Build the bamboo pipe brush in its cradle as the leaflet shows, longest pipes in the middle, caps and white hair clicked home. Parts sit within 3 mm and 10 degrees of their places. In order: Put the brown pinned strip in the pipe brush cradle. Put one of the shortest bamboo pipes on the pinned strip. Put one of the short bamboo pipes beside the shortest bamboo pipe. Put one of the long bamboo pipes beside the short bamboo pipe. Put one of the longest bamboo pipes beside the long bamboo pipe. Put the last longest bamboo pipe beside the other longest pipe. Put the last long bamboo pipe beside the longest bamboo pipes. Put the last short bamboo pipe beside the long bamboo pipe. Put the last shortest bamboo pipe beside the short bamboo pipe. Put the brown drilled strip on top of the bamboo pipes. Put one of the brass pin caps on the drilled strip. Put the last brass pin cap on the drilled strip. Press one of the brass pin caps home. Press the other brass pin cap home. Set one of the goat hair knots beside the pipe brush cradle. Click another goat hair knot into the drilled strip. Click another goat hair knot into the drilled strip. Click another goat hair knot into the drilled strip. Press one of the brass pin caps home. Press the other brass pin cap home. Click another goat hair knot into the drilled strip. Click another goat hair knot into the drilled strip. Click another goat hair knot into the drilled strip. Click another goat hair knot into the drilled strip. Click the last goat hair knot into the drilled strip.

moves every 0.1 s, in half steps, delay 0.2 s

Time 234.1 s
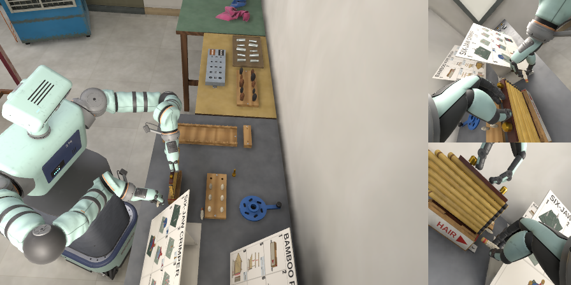C552 R460745370536593504593465486007t512529604i517548605m503548605e406679307 L473723396498600505469495595021t513477605i518444605m504444605e461718477

R521510489500490469500
R529518492499492476500e501554487
R530522497499494486500e502552492
R528520501e506536501
R517512499
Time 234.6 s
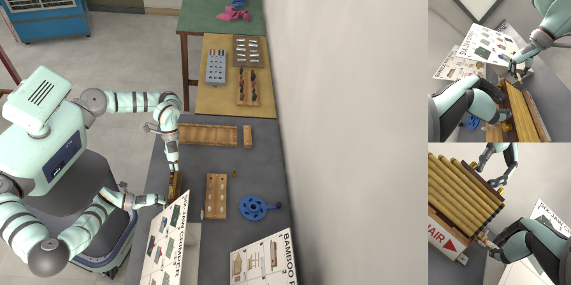C552 R466747367561579507579439496007t512529604i517548605m503548605e406691302 L473723396498600505469495595021t513477605i518444605m504444605e461718477

R505502499
hold
hold
hold
hold
R499502497
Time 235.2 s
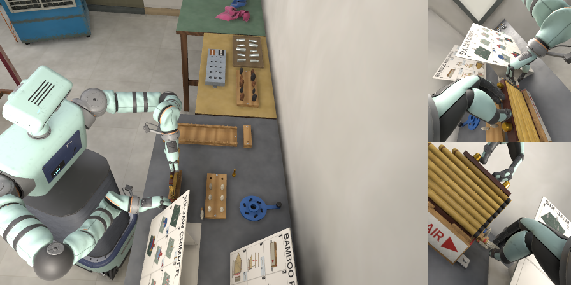C552 R471750368565576508576435498007t512529604i517548605m503548605e407696302 L473723396498600505469495595021t513477605i518444605m504444605e461718477

hold
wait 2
R502496501
R504496505
R504496505
R501498503
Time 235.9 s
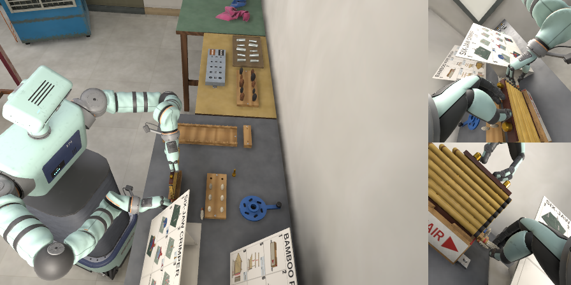C552 R471751368564576508576436498007t512529604i517548605m503548605e407696302 L473723396498600505469495595021t513477605i518444605m504444605e461718477

R499498502
R499498502
R500498500
hold
hold
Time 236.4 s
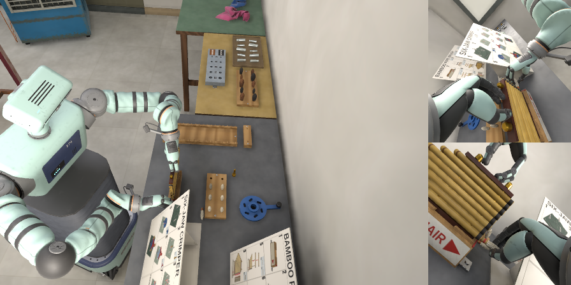C552 R471751369564576508576436498007t512529604i517548605m503548605e408696303 L473723396498600505469495595021t513477605i518444605m504444605e461718477

R499498502
R499500506503502499500
R500500507504502500500
R500502507504502500500
R498502503504502500500
hold
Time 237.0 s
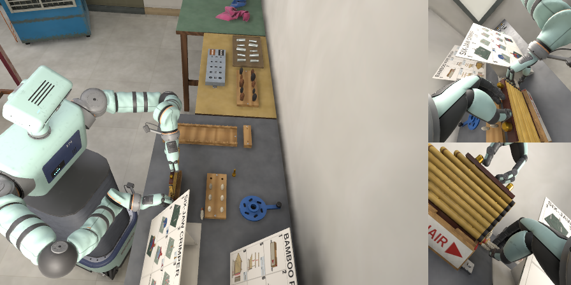C552 R472751370565576509576436495007t512529604i517548605m503548605e408697304 L473723396498600505469495595021t513477605i518444605m504444605e461718477

R498498499
hold
R500498500t502516495i500489496m500496499
R499498502501502498500t504524489i500483493m500493497
R499498502503502499500t504528486i499480491m500491496
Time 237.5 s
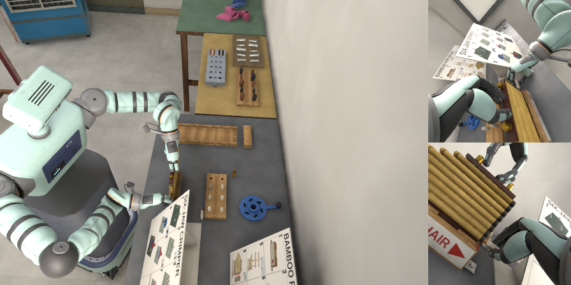C552 R471751371565576509576436494007t512529604i517548605m503548605e408698304 L473723396498600505469495595021t513477605i518444605m504444605e461718477

R500500504t504529486i500479490e498520496
R501500505m501491496e498524496
R500500507t504528487i499480490 Li501486502
R499500509
R500498512
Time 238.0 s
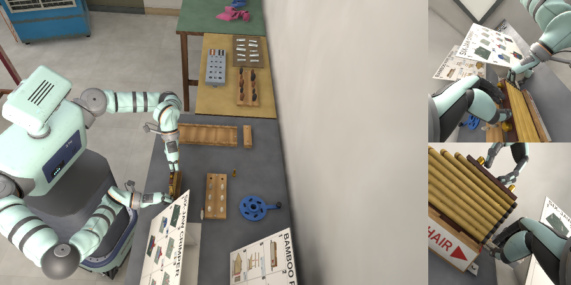C552 R471751372565576510576436493005t512530604i517547606m502548605e408702304 L473723396498600505469495595021t513477605i518444605m504444605e461718477

R498498515503500499500
hold
Rt507527487m501489495 Li502483503
hold
Li502482502
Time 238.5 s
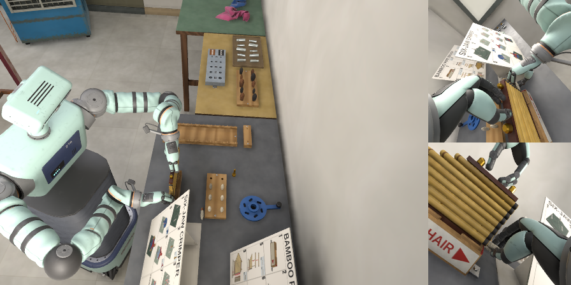C552 R471751373565575510576435491005t510530604i518547606m502549606e409703305 L473723396498600505469494595020t513477605i517446605m504444605e461718477

R499500509
R499500502 Li502481501
R500500493 Li502481501
R499498490497498501500 Li502481501
R499498490
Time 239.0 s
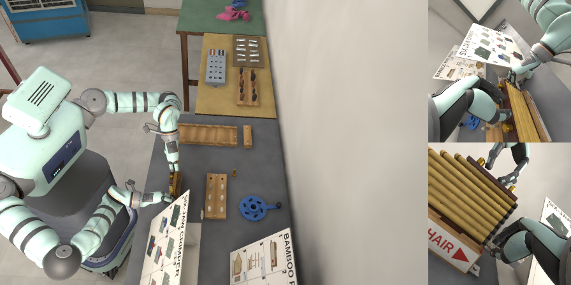C552 R471751373565575510576435491005t511530604i518547606m502548606e409703305 L473723396498600505469494595020t513477605i518445606m504444605e461718477

hold
hold
R500498493 Li501485501
Li501485501e499480513
Le497450531
Li501485501e495438535
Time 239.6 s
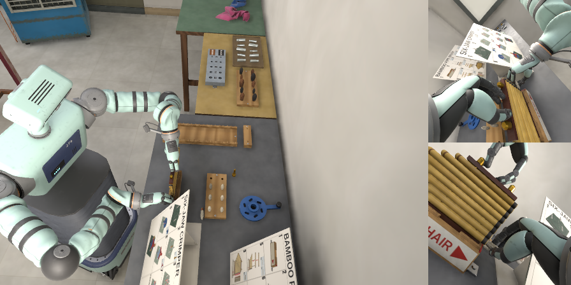C552 R471751372565575510576435493005t513530604i518547606m502548606e408703303 L473723397498600505469495595021t513477605i518443605m504444605e461718477

L498512496i501485502e494436529
Li501486502e492436525
Le491444518
hold
hold
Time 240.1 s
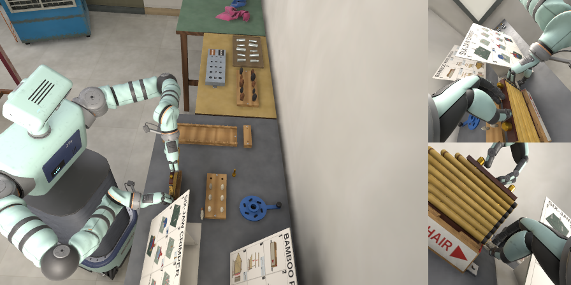C552 R471751372565575510576435493005t513530604i518547606m502548606e408703303 L473723396498600505469494595021t513477605i518443605m504444605e460701485

hold
Rt502515495i499490496m501495498
Rt500501500i500500501m500499500
Rt500499500i500501500m500501500 Li501486502
Rt500499500i500501500m500502500
Rt499499499i500502499m500502499 Li502486502
Rt499498499i500502499m500503499
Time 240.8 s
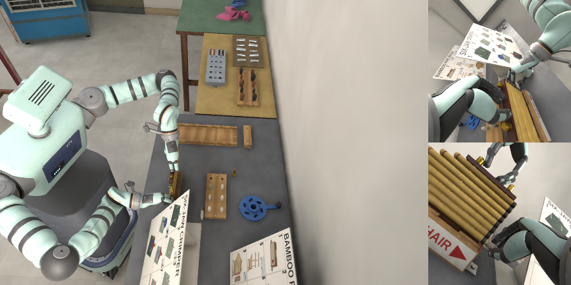C552 R471751372565575510576435493009t514528605i519549606m502549606e408703303 L473723396498600505469495595021t513477605i518444605m504444605e459697486

Rt499493500i500508499m500507500
Rt500494500i499507500m501506500
Rt500497500i499505500
Ri499501500
R490490496e498488499 L499500497
